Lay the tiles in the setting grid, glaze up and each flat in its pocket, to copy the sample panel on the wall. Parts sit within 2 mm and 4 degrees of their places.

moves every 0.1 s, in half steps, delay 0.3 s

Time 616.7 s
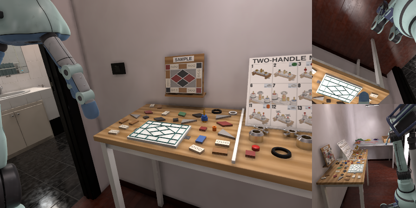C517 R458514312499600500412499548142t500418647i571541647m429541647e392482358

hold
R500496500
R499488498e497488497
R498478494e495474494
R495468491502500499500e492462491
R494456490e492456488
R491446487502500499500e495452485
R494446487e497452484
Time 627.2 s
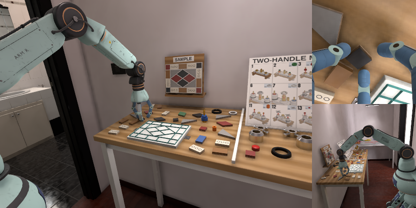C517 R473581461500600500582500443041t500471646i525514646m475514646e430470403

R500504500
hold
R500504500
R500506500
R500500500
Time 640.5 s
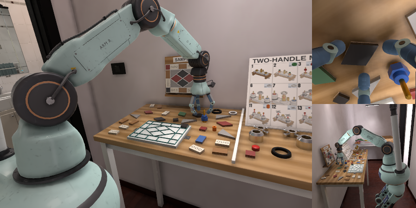C517 R547577452500600500504500400056t500464647i531518647m469518647e490470403

R498516501
R500518500
R500516500
R500510500
hold
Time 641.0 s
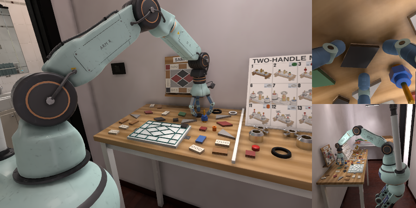C517 R547579452500600500504500400056t500464647i531518647m469518647e491471404

hold
hold
Rt500506500i495497500m504497500
hold
Rt500506500i495497500m504497500
Rt500506500i495497500m505498500
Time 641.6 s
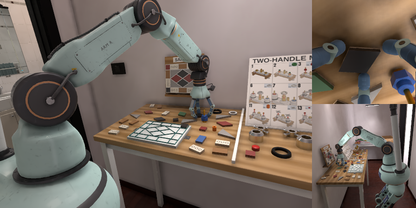C517 R547581452500600500504500400056t500464647i531518647m469518647e491472404

Rt500504498i495497498m505498498
Rt500507497i490495496m510495496
Rt500510496i486492494m513492494
Rm513492495
Ri487493495
hold
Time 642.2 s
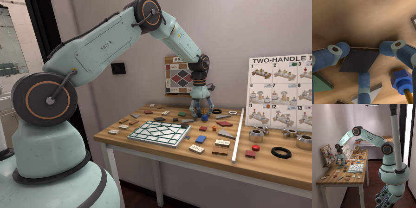C517 R547581452500600500504500400045t500470646i527515647m473516647e491472404

Rm513494496
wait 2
R497476500
R489452496
R463448487
R435456477
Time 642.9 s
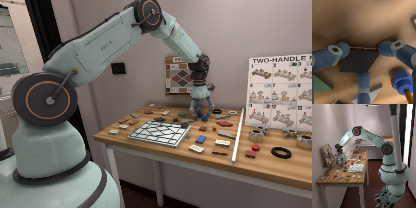C517 R547581452500600500504500400044t500471646i526515646m473515646e491472404

R419474464498500501500
R416490451
R419498440
R421500433
R423500432
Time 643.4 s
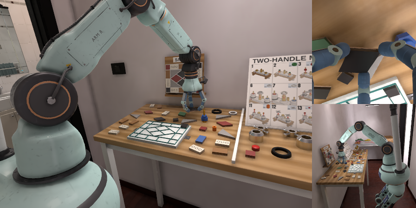C517 R534571447501600500504500400044t500471646i526515646m473515646e482458399

R426498432
R426498429
R427500428
R430504431
R435508437
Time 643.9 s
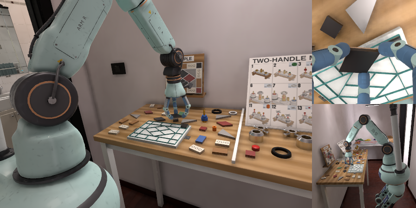C517 R513570430501600500504500400044t500471646i526515646m473515646e470443390

R450514454
R468520469
R485514486
hold
R500500500498500501500
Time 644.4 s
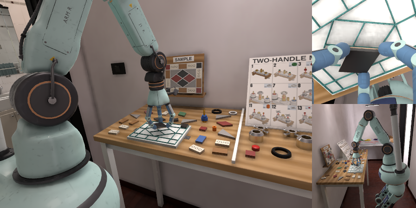C517 R495572412500600500504500400044t500471646i526515646m473515646e462436382

hold
R500500500
hold
R498504501500502500500
R497510503502502499500
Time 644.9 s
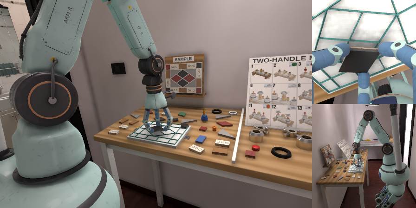C517 R493574411500600500504500400044t500471646i526515646m473515646e462436382

R497512503502502499500
R498510501
R500510500
R500510500
R500508500
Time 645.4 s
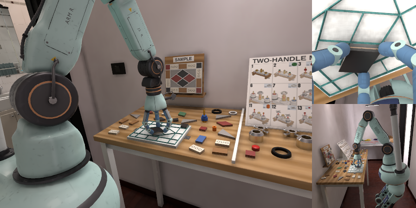C517 R493576411500600500502500400044t500471646i526515646m473515646e463437383

hold
hold
Rt500505499i493497498m506496498
Rt500501500i499500500m501500500
Rt500498500i502501500m498501500
Rt500496500i504502500m496502500
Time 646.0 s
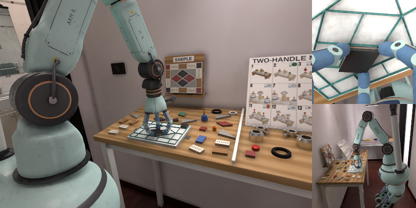C517 R493578411500600500502500400044t500471646i526515646m473515646e464438385

hold
Rm497502500
hold
Ri502501500
Ri502502500
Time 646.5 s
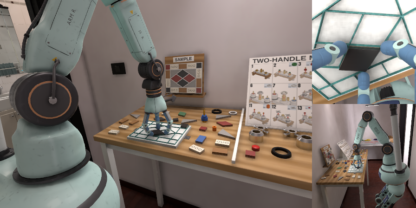C517 R493578411500600500502500400052t500466647i530516646m470517646e464438385

Rm501500500
Rt500499499
hold
Ri501501501
R507490496t500502500i499500500m501499500
R518470490t500505499i494497499m506496499
R537464476t500509498i489494497m510494497
R564470458t500509498i488493497m512493497
R582482448t500496502i503502502m496503502
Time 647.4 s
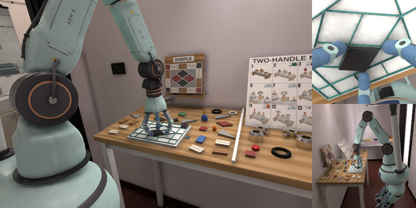C517 R493577411500600500502500400054t500465646i531518646m470517646e464437384

R586494444m492505503
R586500444
R589500444i504502500
R588500443t500499500
R586502444
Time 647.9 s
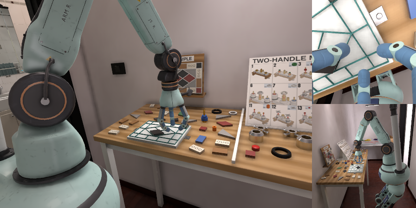C517 R510571400499600501502501400045t500469646i526515646m474515646e468436377

R586502444
R588500443
R589500444497500497500
R588500446
R585504445
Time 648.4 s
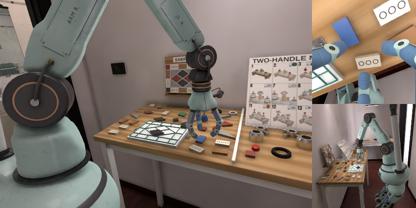C517 R534571385499600501502501400052t500466647i530517646m471517647e481441372

R581510447
R566520457
R543528473
R522524486
hold
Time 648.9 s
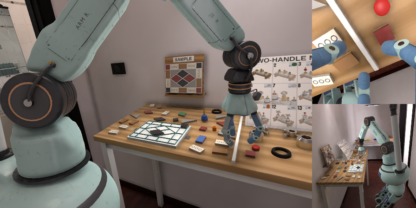C517 R558572370500600500502500400052t500466647i530517646m471517647e495450365

R502502499
R500500500
hold
R498506501t500506500i496498500m505497500
R497518503498498501500
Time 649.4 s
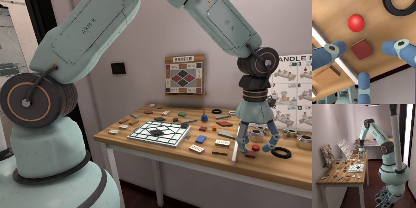C517 R564576366500600500502500400052t500466647i530517646m471517647e500455364

R497526503t500506500i496498500
R500522503t500506500i496498500m505497500
R500516503t500506500i496498500m505497500
R498510501t500506500i496498500m505497500
R500506500t500506500i496498501m505497500
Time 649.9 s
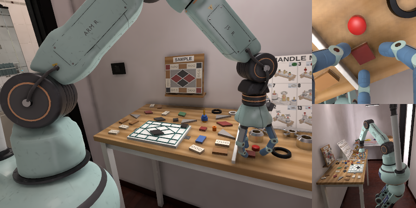C517 R564580366500600499503499400042t500472647i526515646m475514647e501457364

Rt500501500i496498501m501499500
Ri496497500
Rt500499499i495497499
R500502500i495497499
Ri495497500
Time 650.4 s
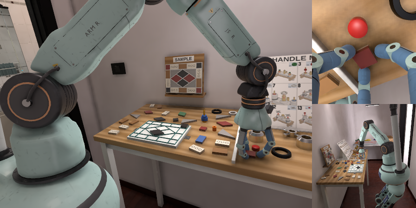C517 R564581366500600499503499400031t500478647i520512647m479512647e502458364

Rt500503499i498499499m503498499
Rt500507498i495497497m508495497
Rt500511496i491495494m513493494
R496488501i490494495m513492494
R488464505t500508497i492495496m510493495
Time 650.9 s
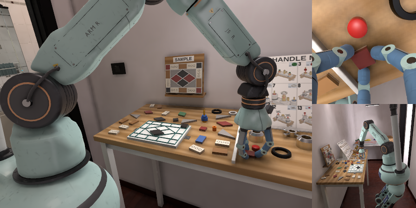C517 R564582366500600499503499400028t500477647i516510647m479512647e502458364

R468450515t500506497i495497497m508493496
R438452529
R416466538
R405484542501500502500t500507498i494497498
R402496545t500508497i493496497m510492495
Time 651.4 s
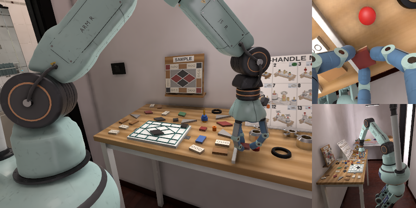C517 R559574369500600499503499400025t500478646i515509645m481511646e498453365

R403500547t500509497i491495497m511491495
R404500545t500508497i493496497m509492495
R402500545t500509496i492496496m511491494
R403502544503500500500t500510496i491495496
R407506543
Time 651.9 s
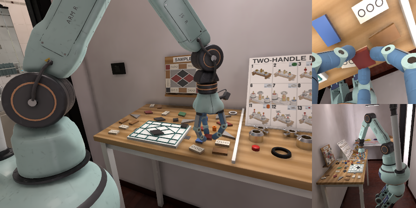C517 R533571380500600500503500400025t500478646i515509646m481511646e481441370

R422512535
R446520526
R469518516t500508497i494497497m509492495
Rt500507497i495498497m507493496
hold
